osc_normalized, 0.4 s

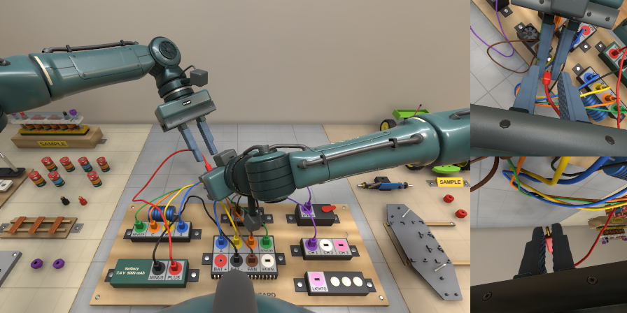R 456 48 920, 60 47 -64, -62 79 0, 10. L 476 63 964, -50 -40 -77, -62 79 -1, 24. Base. Head 0 43. Camera 112 0 1294, 73 0 -68, 0 -100 0

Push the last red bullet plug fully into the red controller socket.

[0.000, 0.000, 0.000, 0.000, 0.000, 0.000, 1.00, -0.011, 0.000, -0.169, 0.000, 0.000, 0.000, 0.57, 0.000, 0.000, 0.000, 0.000, 0.000]
